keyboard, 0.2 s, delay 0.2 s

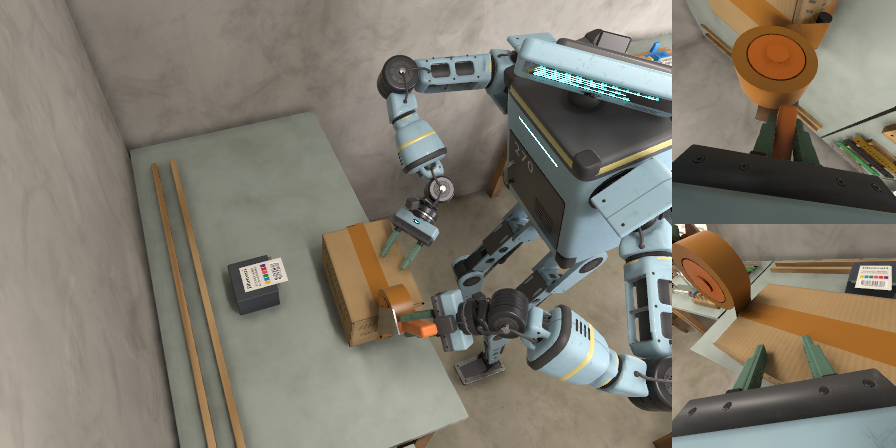R 181 1062 708, -54 50 -68, -79 0 62, 50. L 181 957 471, -79 59 16, 25 54 -80, 22. Base. Camera 1211, 2 79 61, 100 -3 0

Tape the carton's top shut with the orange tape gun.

L> d3 r1 s10 i1 x22
